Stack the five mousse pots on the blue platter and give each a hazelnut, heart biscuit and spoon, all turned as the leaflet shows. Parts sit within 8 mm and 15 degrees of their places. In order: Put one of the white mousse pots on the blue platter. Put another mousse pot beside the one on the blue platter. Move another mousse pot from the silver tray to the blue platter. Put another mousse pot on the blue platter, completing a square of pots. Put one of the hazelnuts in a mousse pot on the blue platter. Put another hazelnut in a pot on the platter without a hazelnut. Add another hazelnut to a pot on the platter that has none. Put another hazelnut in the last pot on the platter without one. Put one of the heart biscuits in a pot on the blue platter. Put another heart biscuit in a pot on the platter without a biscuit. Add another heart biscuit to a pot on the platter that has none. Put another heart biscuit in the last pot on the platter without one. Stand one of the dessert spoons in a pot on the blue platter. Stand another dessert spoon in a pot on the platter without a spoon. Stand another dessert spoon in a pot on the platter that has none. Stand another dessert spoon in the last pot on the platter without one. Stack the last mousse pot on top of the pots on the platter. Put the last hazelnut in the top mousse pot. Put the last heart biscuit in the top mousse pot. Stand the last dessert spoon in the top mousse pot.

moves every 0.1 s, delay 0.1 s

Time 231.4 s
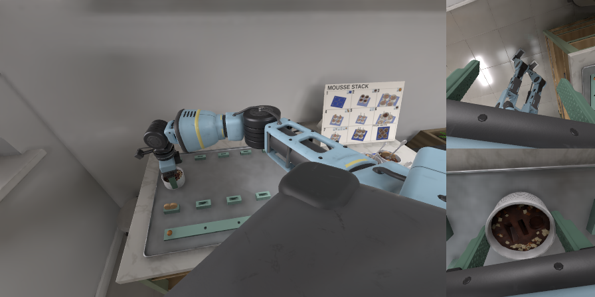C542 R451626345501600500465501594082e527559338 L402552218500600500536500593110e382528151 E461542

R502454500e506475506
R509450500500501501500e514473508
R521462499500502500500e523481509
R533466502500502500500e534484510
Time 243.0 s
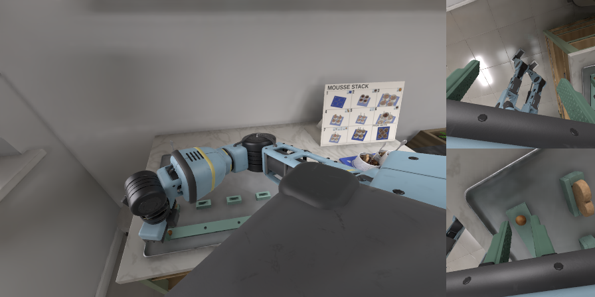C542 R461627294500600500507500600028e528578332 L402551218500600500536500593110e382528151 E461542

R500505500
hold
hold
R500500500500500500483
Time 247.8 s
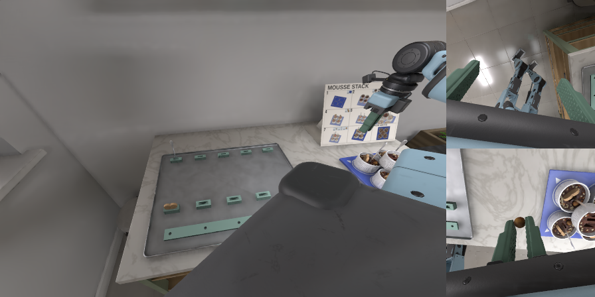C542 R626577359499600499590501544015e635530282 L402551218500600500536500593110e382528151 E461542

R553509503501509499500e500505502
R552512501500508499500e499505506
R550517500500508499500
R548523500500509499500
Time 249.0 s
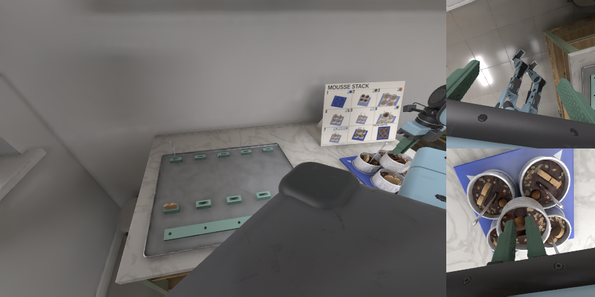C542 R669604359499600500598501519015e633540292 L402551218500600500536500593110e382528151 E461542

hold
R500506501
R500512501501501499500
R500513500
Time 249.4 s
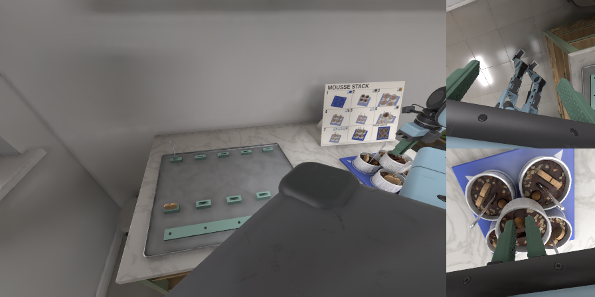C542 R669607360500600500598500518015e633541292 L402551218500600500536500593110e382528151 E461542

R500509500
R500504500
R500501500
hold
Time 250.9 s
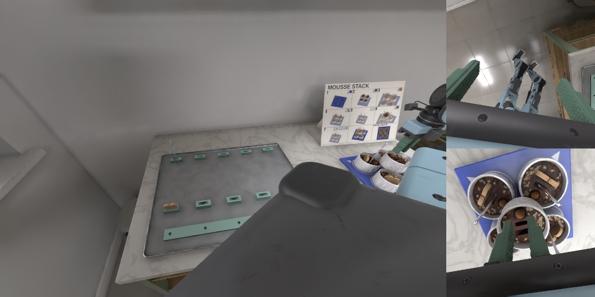C542 R668597360500600501598500518020e634536289 L402551218500600500536500593110e382528151 E461542

R462481497
R452488496499500501531
R447492495
R446495495e503497486
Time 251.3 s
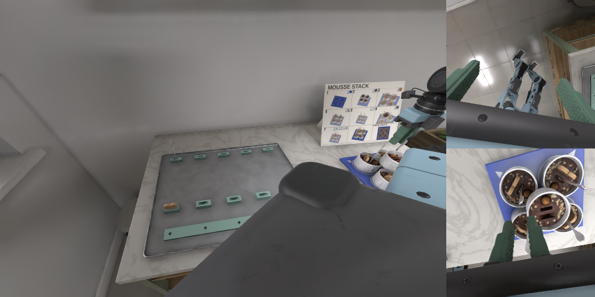C542 R650589358500600500598500518031e636532281 L402551218500600500536500593110e382528151 E461542

R446497494500500500500e503500489
R446499494
R445500494500500501500
R445501493
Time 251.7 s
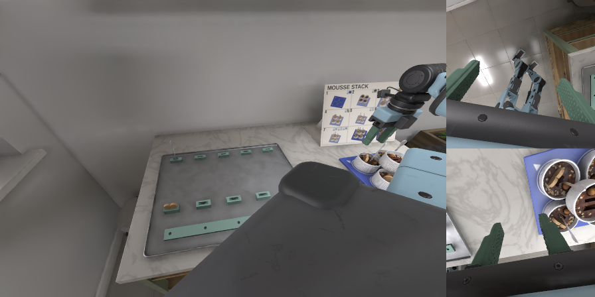C542 R627589355501600500598499518051e636532278 L402552218500600500536500593110e382528151 E461542

R445502493
R446503493
R446503492e497504513
R446504492e496506517
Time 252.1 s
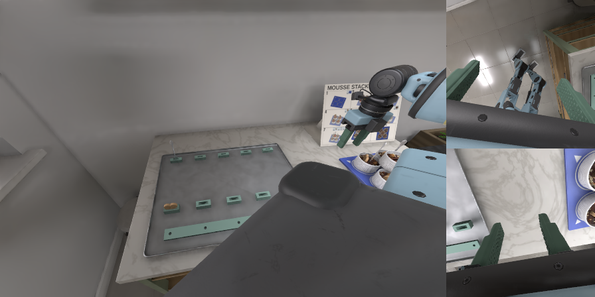C542 R603589352501600500598499518051e635531282 L402552218500600500536500593110e382528151 E461542

R446504492e494506522
R446504492e493506525
R446505491e490508529
R447505490
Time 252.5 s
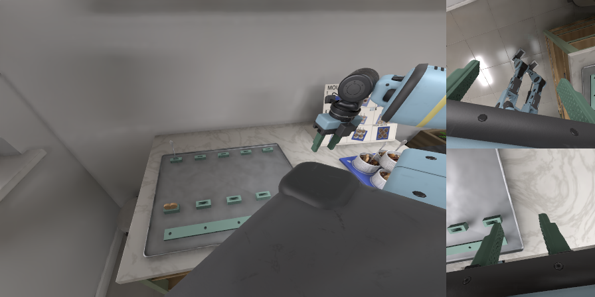C542 R580591348501600500598499518051e632534293 L402552218500600500536500593110e382528151 E461542

R447506490
R447506489
R446507489
R447507489500501501500
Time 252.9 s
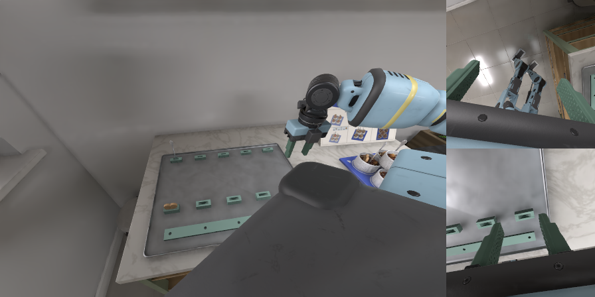C542 R557593343501600500598499518051e623539309 L402551218500600500536500593110e382528151 E461542

R447507489
R447507488
R447508488
R448508488e455518534
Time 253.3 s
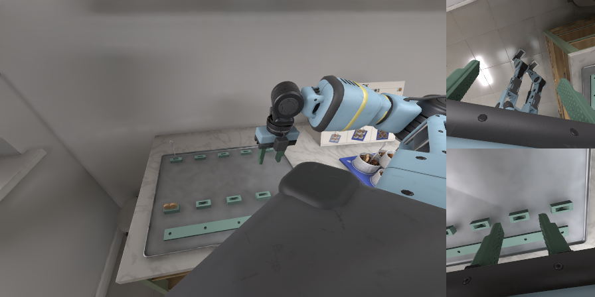C542 R533596337500600500599500517051e607548326 L402551218500600500536500593110e382528151 E461542

R448509487
R448509487
R448510486
R448510486499500501500
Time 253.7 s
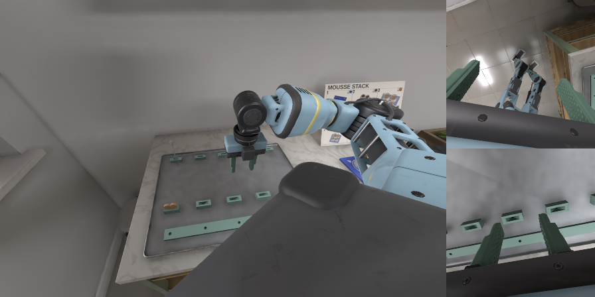C542 R511600332500600501599499517051e584555338 L402551218500600500536500593110e382528151 E461542

R449511486
R449511485
R449512485e446509504
R450513485e448508501
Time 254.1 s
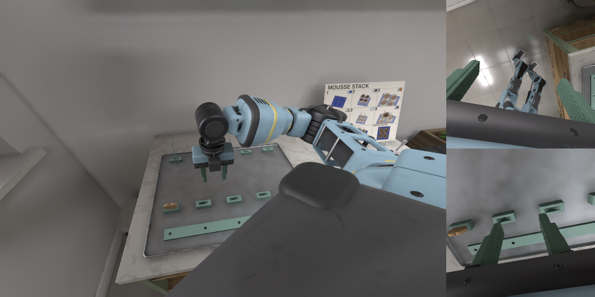C542 R488605325500600499599500517051e560561342 L402551218500600500536500593110e382528151 E461542

R451515485e449509497
R452517485
R455516486
R461519487500500500500
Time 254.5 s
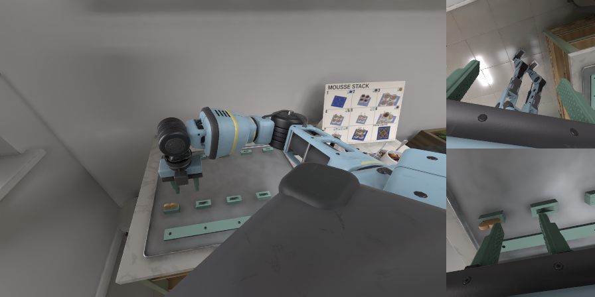C542 R467611319500600500599500517051e539566340 L402551218500600500536500593110e382528151 E461542

R473519492
R485517496
R494510498
hold
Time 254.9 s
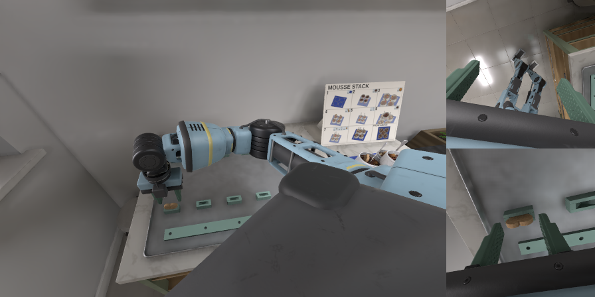C542 R457619315501600500599499517051e531569337 L402551218500600500536500593110e382528151 E461542

R500500500
hold
R500502501
R500508501
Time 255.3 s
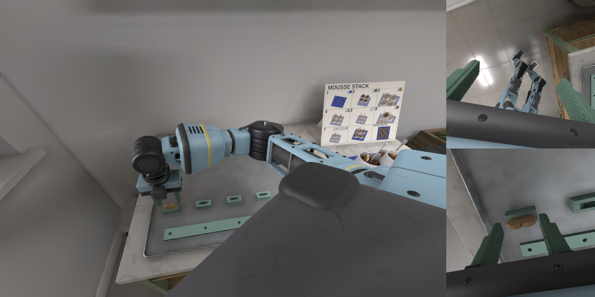C542 R456619315500600500599500517051e531569337 L402551218500600500536500593110e382528151 E461542

R500515501
R500515501
R500511500
R500506500
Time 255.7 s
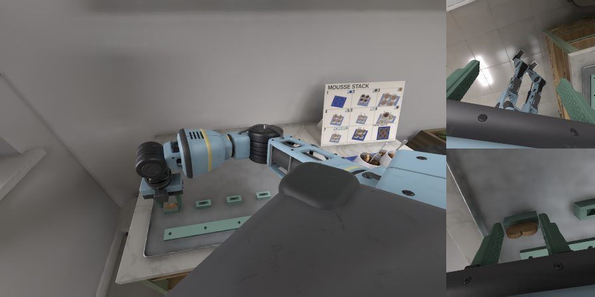C542 R456625316500600500599500517051e531572336 L402551218500600500536500593110e382528151 E461542

hold
hold
R500500500500500500492
hold
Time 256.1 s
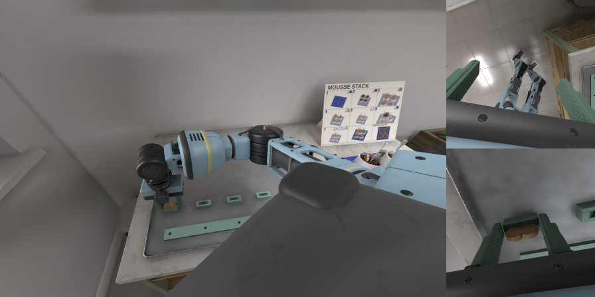C542 R456626316500600500599500517044e531572336 L402551218500600500536500593110e382528151 E461542

hold
R500500500500500500497
hold
R500500500500500500496
R500500500500500500508
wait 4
R500489500
R502478500e501487504
R510472503
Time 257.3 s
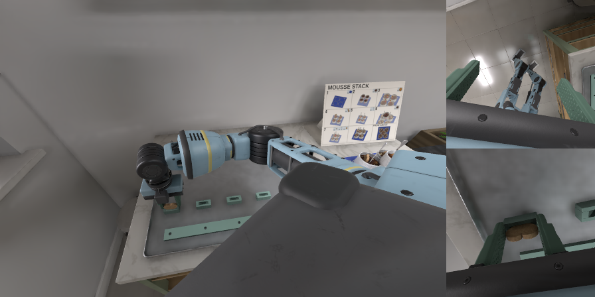C542 R456622316500600500599500517044e532570336 L402551218500600500536500593110e382528151 E461542

R521472506
R534475510500500500500
R544477513
R549480514
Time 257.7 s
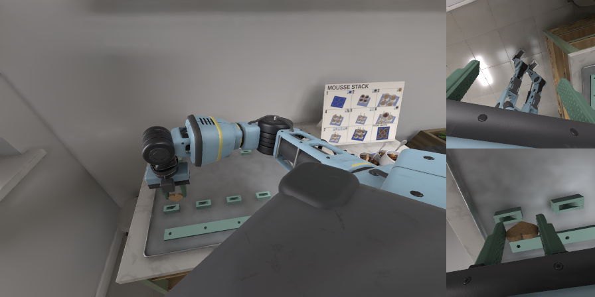C542 R468611319499600500599501517044e545565341 L402552218500600500536500593110e382528151 E461542

R551483514
R551486514e553486503
R552487513
R553488513 L500500500
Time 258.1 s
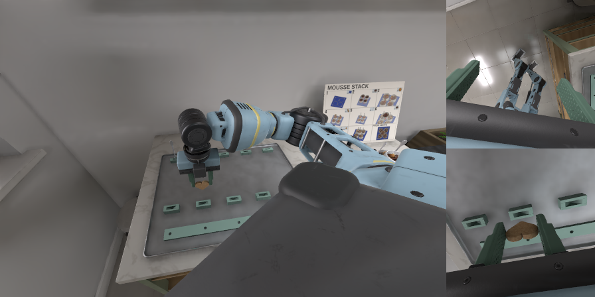C542 R490604325499600500599501517044e568559342 L402551218500600500536500593110e382528151 E461542

R552489513
R552490513
R553490513
R553491512
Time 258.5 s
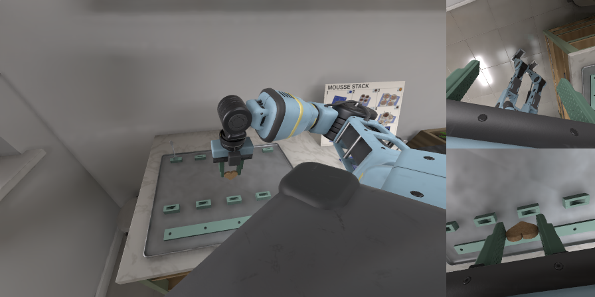C542 R513599331499600500599501517044e593553335 L402551218500600500536500593110e382528151 E461542

R553491512
R553492512
R553492511
R554493511501500500500
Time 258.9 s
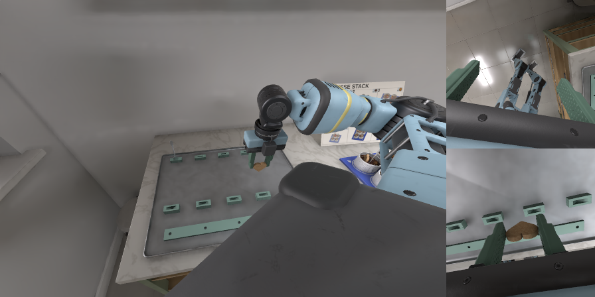C542 R536595336500600499599501517044e614544320 L402551218500600500536500593110e382528151 E461542

R554493510
R554494510500500499500e529483458
R554494510e525486458
R554495509e521487459
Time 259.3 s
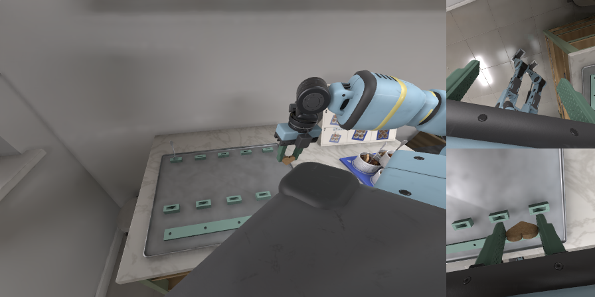C542 R559593341499600500599501517044e628536301 L402551218500600500536500593110e382528151 E461542

R554495509e517488461
R555495509e513492465
R555497508500499499500
R554497508
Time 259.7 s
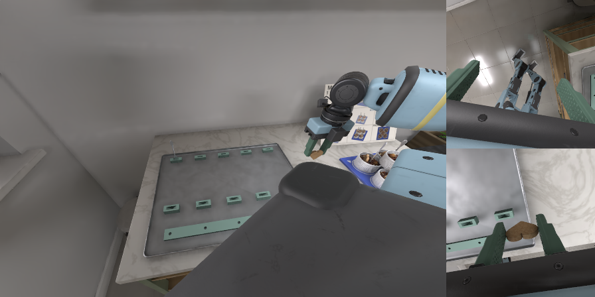C542 R583591345499600500599501517044e635532285 L402551218500600500536500593110e382528151 E461542

R554497507
R555497507
R555499506e504500482
R554500506e503503488
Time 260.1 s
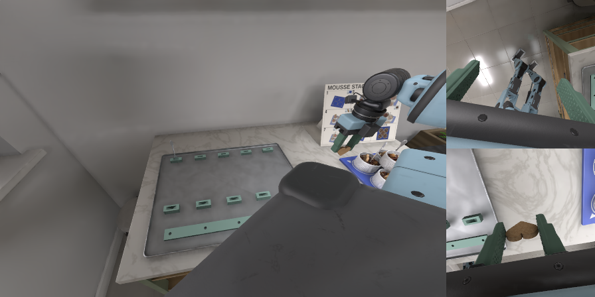C542 R607590348499600500598501518044e636530276 L402551218500600500536500593110e382528151 E461542

R554500506e502502492
R554501506e501501496
R554502505e500502499
R554504505e500504503
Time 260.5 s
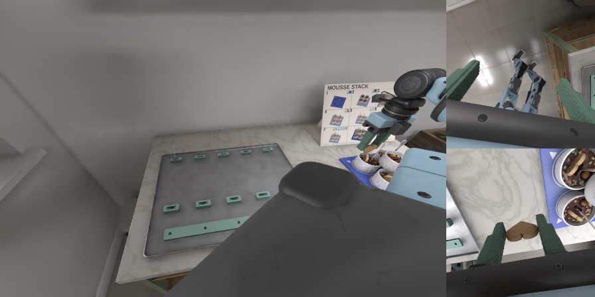C542 R630590351499600500598501518044e637531274 L402552218500600500536500593110e382528151 E461542

R554506505
R553508505
R551511504
R547515503
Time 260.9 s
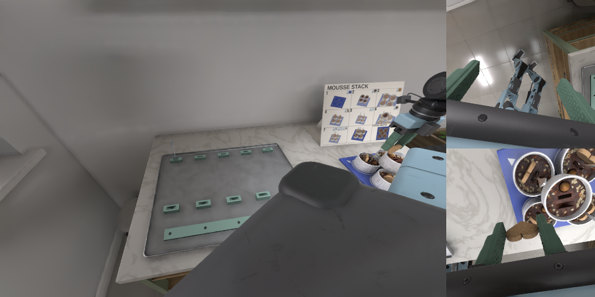C542 R654593353499600500598501518044e636534279 L402552218500600500536500593110e382528151 E461542

R541519503
R527521503
R514519503
R505511502
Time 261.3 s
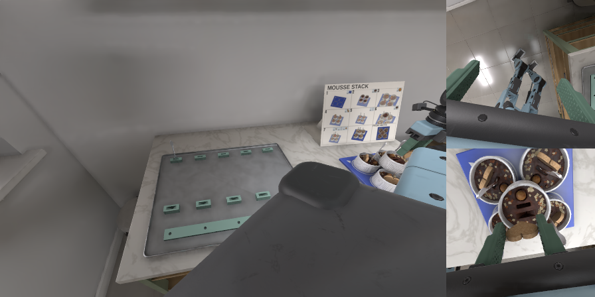C542 R669601354499600500598501518044e635538285 L402552218500600500536500593110e382528151 E461542

hold
R499500500
hold
hold
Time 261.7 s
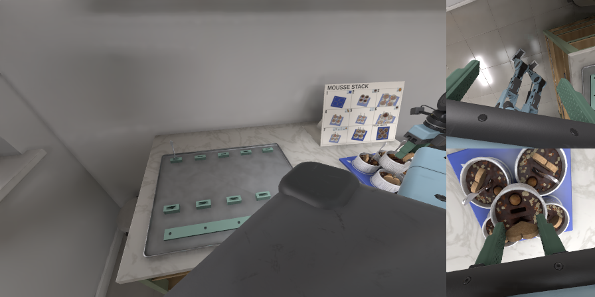C542 R670603354500600500598500518044e635539285 L402552218500600500536500593110e382528151 E461542

R499502501
R498503501
R498503501
R500504500500501500500
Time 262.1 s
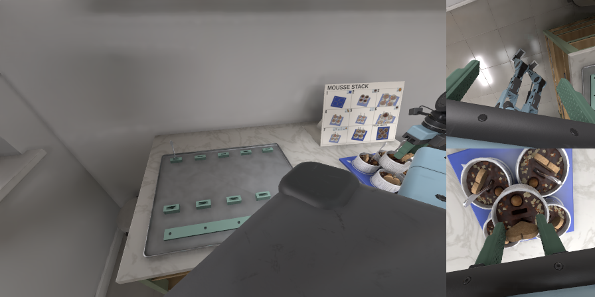C542 R669604354500600500598500518044e635539285 L402552218500600500536500593110e382528151 E461542

R500506500
R500507500
R500506500
R500504500
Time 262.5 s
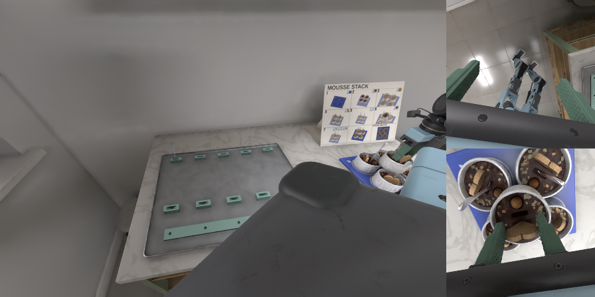C542 R669607354500600500599500517044e635540286 L402552218500600500536500593110e382528151 E461542

hold
hold
hold
R500503500
R500505500
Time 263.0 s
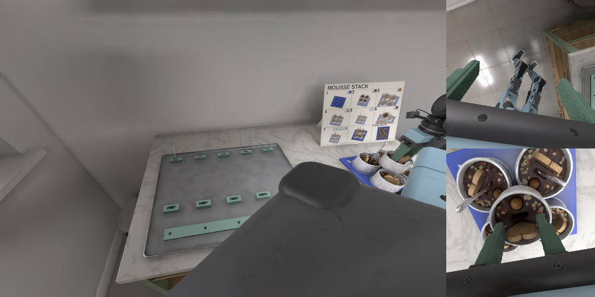C542 R669608354500600500599500517044e635540286 L402552218500600500536500593110e382528151 E461542

R500505500
R500504500
hold
R500501500500500500510
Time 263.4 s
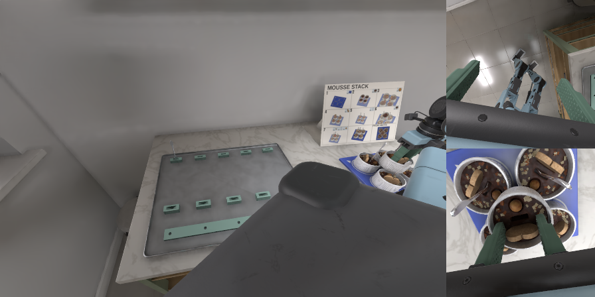C542 R669609354500600500599500517044e635541286 L402552218500600500536500593110e382528151 E461542

R500501500500500500503
hold
hold
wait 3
R500489500
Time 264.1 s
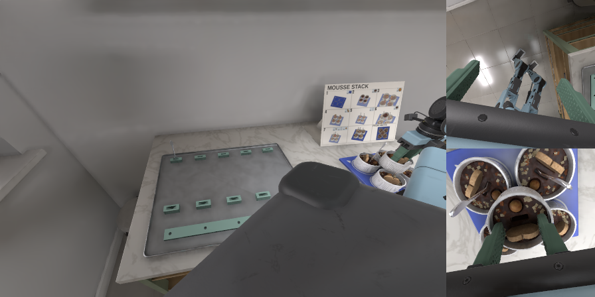C542 R669610354500600500599500517047e635541286 L402552218500600500536500593110e382528151 E461542

R499477500500499500500
R494469501500496500500
R487465502500494500500
R474466505500492500500
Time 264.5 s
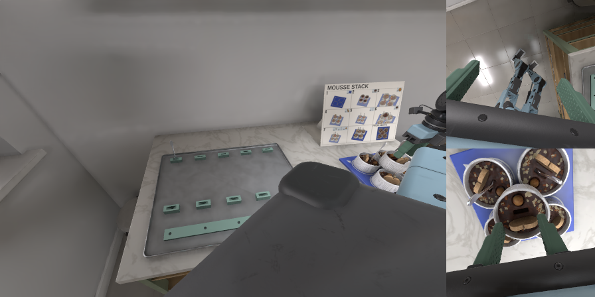C542 R667599355500600500598500521047e635536284 L402552218500600500536500593110e382528151 E461542

R462469508499490500500
R454474509499489500500
R451480510500489500493e500496498
R449484510500489500500e499500501
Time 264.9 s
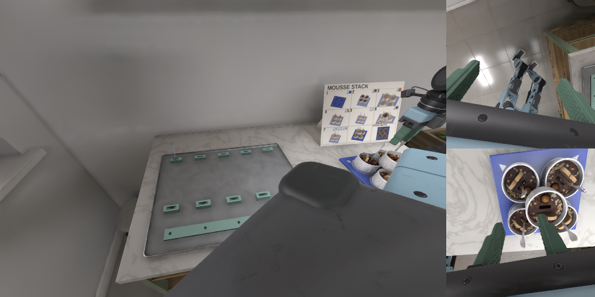C542 R651586358501600500594500535047e635532282 L402552218500600500536500593110e382528151 E461542

R448487510500490501500
R447490509500490501500
R447492509500489501500
R447493508500489500500
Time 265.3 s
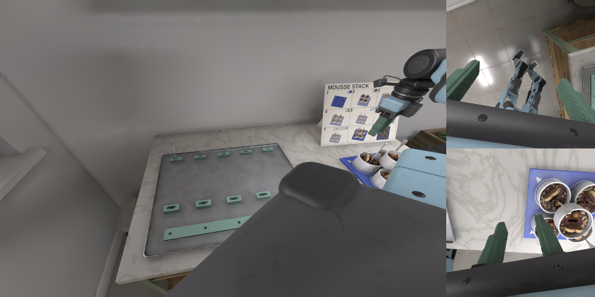C542 R628580362500600501587499550040e634531285 L402551218500600500536500593110e382528151 E461542

R447494508500490500500
R447495508499490501500
R446497508499489501500
R446498508500489500500e489511528
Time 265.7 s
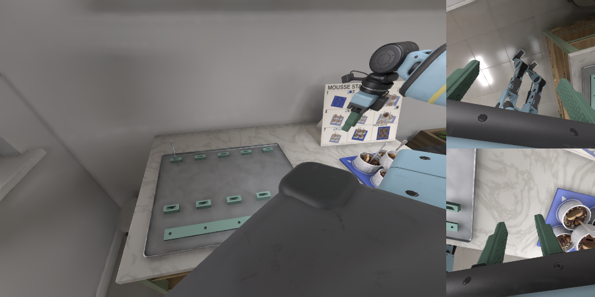C542 R605578365500600500578500563040e631532294 L402551218500600500536500593110e382528151 E461542

R447498507500490500500
R446498507500490501500
R446500506500489501500
R446501506500489500500
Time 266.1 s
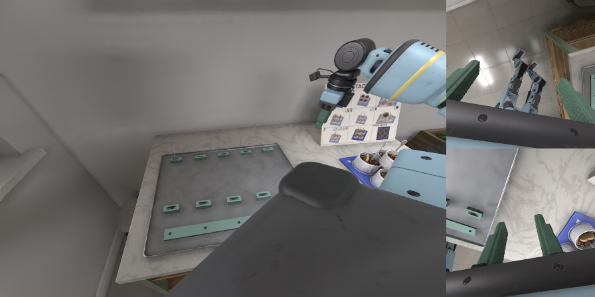C542 R581577368500600500567500575040e624537308 L402551218500600500536500593110e382528151 E461542

R446501506500489500500
R445501505499490500500
R446502505500490500500
R446503505500489501500
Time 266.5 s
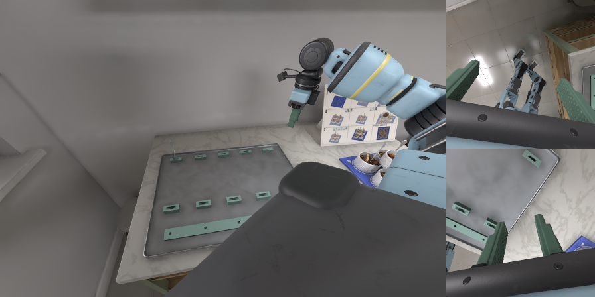C542 R557577370501600500554500584040e611544323 L402551218500600500536500593110e382528151 E461542

R446503504500489501500
R446503504500490500500e461510526
R446504503500490500500
R446504503500489500500
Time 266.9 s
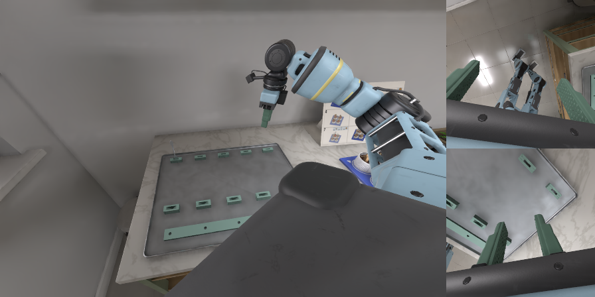C542 R534579372500600500539500592040e594549335 L402551218500600500536500593110e382528151 E461542

R446505503500489500500e458501518
R446505502500489500500e459493515
R446505502500490500500e456493513
R446506502500490501500e455497510
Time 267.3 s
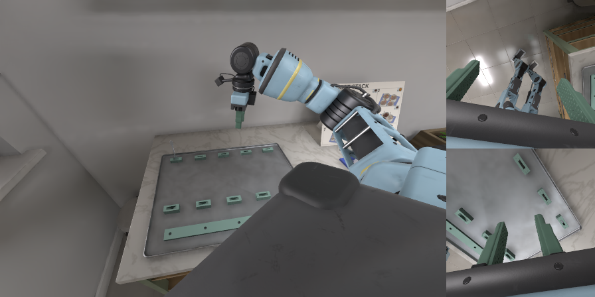C542 R510581373501600500524500597040e574548342 L402551218500600500536500593110e382528151 E461542

R446508502501489501500
R447508502501489500500
R447509501500490500500
R447510500500490501500
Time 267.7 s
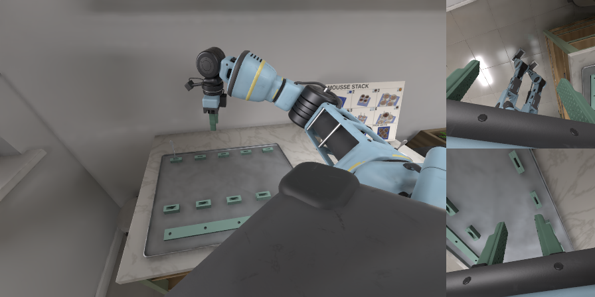C542 R486584374501600500508500600040e552548344 L402551218500600500536500593110e382528151 E461542

R447511500501489501500
R447512500501489500500
R449514499500490500500
R452517499500491500500
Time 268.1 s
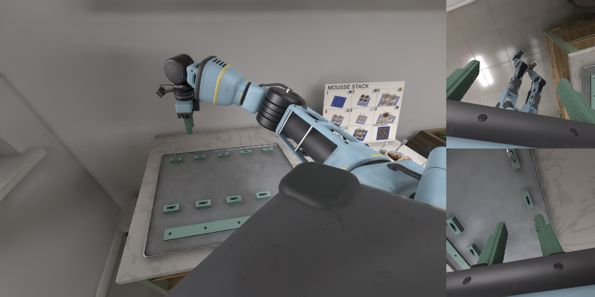C542 R463589373501600500492500600040e529548340 L402551218500600500536500593110e382528151 E461542

R459519499501493500500
R471519500501496501500
R484517501
R494510501
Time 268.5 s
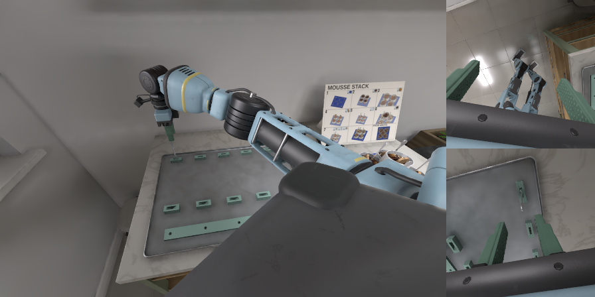C542 R448596373500600500483500599040e512549332 L402552218500600500536500593110e382528151 E461542

hold
R500500500
hold
R500502501
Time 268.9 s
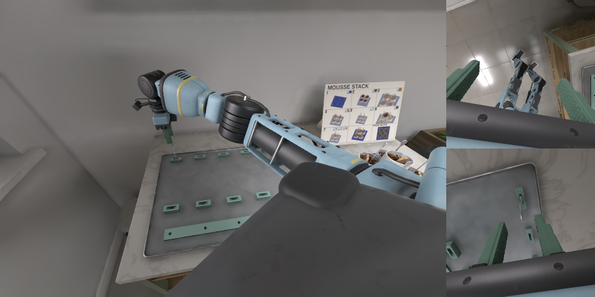C542 R447598373500600500483500599040e512549332 L402551218500600500536500593110e382528151 E461542

R499510502
R499520502500500500482
R499526501
R500527500
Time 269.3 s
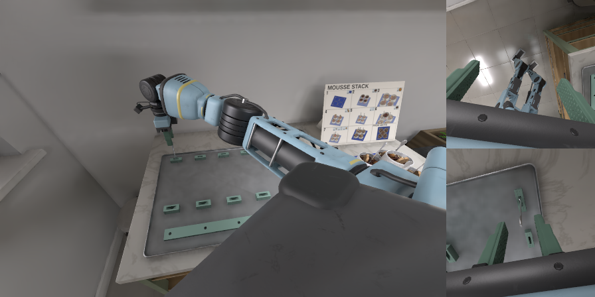C542 R446604374500600500483500599025e511552331 L402551218500600500536500593110e382528151 E461542

R500520500
R500512500
R500505500
hold
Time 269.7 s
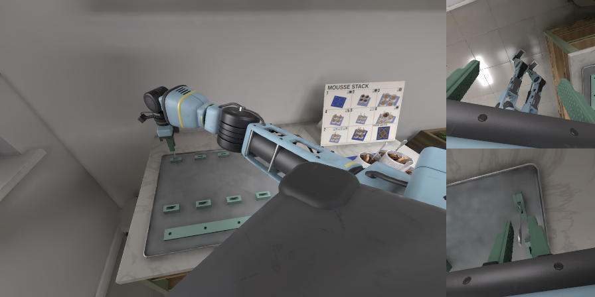C542 R446611374500600500483500599022e510555330 L402551218500600500536500593110e382528151 E461542

hold
R500500500500500500478
hold
hold
